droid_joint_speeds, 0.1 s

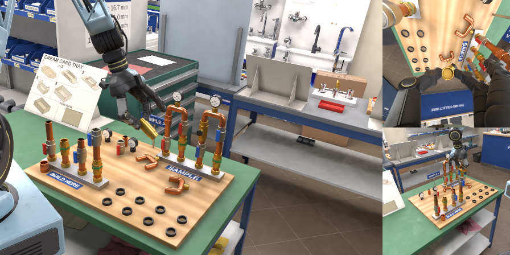R joints -48 27 -15 117 -27 36 39, 597 251 259, 26 -28 -92, 93 32 16, 21, tips 0 -20 175, 30 95 176, 0 25 177, -30 95 176. Torso joints 594. Base. Camera -1 -558 718, 65 63 -42, 72 -69 9

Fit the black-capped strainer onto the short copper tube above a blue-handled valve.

[0.23, -0.05, 0.44, -0.15, 0.01, 0.60, -1.32, 0.96, 0.000, 0.000, 0.000, 0.000, 0.000, 0.000, 0.000, 0.000, 0.000, 0.000, 0.000, 0.000, 0.000, 0.000, 0.000, 0.00]
